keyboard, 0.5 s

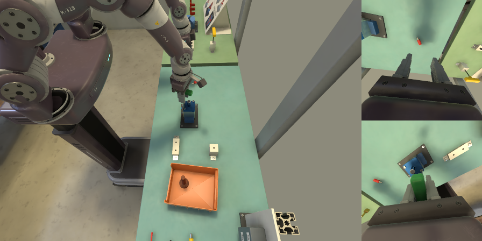R -22 577 480, 0 100 -1, -41 -1 -91, 24. L 11 553 740, 19 98 2, 5 -3 100, 50. Base. Camera 1602, -5 85 53, 100 6 0

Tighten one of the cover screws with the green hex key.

R> f6 s1 q30 x24
